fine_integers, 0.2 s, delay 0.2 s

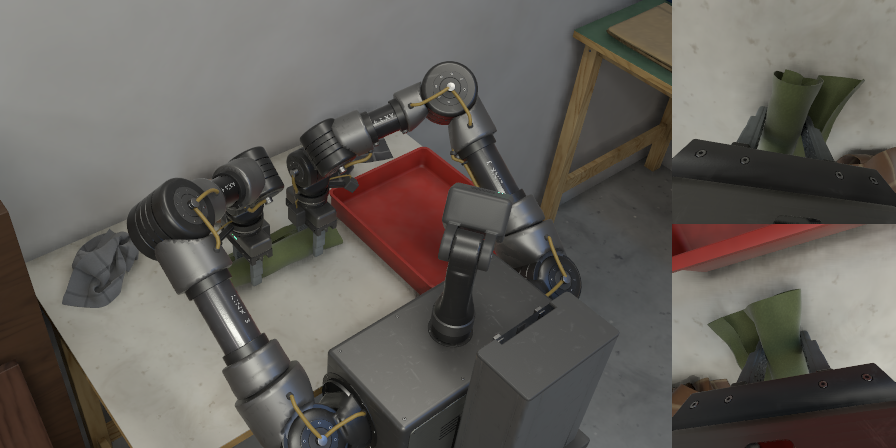R 495 -65 16, 0 0 -100, -100 2 0, 44. L 504 80 15, -1 0 -100, 100 -2 -1, 47. Base. Camera -457 659 1212, 56 -46 -69, -61 -79 3
49467,-6512,1614,-21921,22449,45,4382,50363,7959,1543,-22421,-21966,90,4678,0,0,0

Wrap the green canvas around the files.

49433,-6482,2534,-21932,22454,71,3930,50389,7958,2464,-22474,-22025,42,4161,10,-1,1
